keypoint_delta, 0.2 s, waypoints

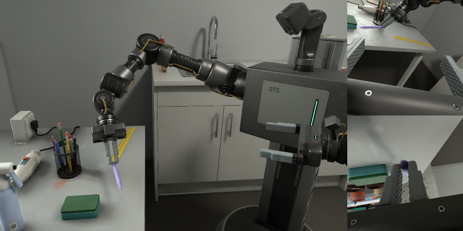R -193 456 735, 24 75 -62, 94 -2 34, 11. L 253 302 601, -90 7 43, 41 -21 89, 110. Camera 528, 1 37 93, 100 -2 0

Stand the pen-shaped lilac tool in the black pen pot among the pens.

R498446502484507510465508497 L500500500499500500500500500
